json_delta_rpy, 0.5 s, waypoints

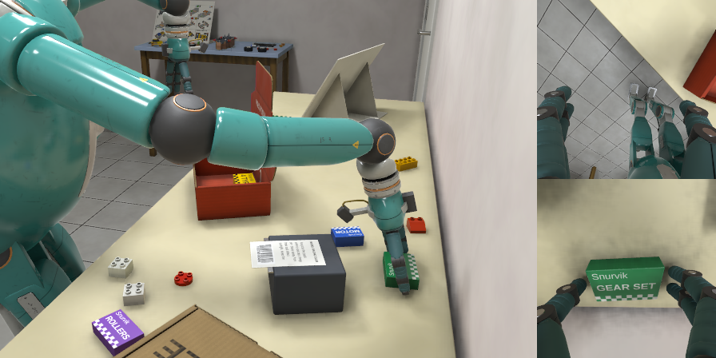R 631 -443 21, 27 -12 -96, 42 91 0, 100, tips 0 -59 146, 12 58 147, -12 58 146. L 351 258 176, 0 -1 -100, 17 -99 1, 126, tips 0 75 145, 12 -74 147, -12 -74 147. Base. Camera 199 -1069 498, 27 88 -40, 96 -29 1

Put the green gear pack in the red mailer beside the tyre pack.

{"right": {"position": {"x": 0.0, "y": -0.1, "z": 1.0}, "rotation": {"roll": 0.0, "pitch": -0.1, "yaw": 0.0}, "grip": 0.69, "thumb": {"thumb_x": 0.0, "thumb_y": 4.9, "thumb_z": 0.0}, "index": {"index_x": 0.0, "index_y": -8.4, "index_z": 0.0}, "middle": {"middle_x": 0.0, "middle_y": -8.2, "middle_z": 0.2}}, "left": {"position": {"x": -0.1, "y": 0.1, "z": 0.0}, "thumb": {"thumb_x": 0.0, "thumb_y": -0.1, "thumb_z": 0.1}, "index": {"index_x": 0.0, "index_y": 0.9, "index_z": -0.3}, "middle": {"middle_x": 0.0, "middle_y": 0.1, "middle_z": 0.1}}, "base": {"forward": -0.1, "left": 0.1, "turn_left": 0.0}}
